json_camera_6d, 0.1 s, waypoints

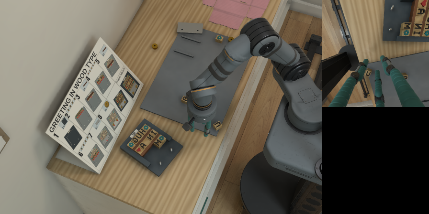R 147 77 1710, 5 47 88, -99 12 -1, 46. Base. Camera 1644, -6 -47 -88
{"arm": {"position": [0.147, 0.077, 1.710], "rotation": [0.106, 0.876, -0.470, -0.993, 0.117, -0.006], "gripper": 0.046}, "base": [0.000, 0.000, 0.000]}

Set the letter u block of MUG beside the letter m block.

{"arm": {"position": [0.216, 0.049, 1.740], "rotation": [0.519, 0.740, -0.428, -0.853, 0.484, -0.196], "gripper": 0.046}, "base": [0.000, 0.000, 0.000]}
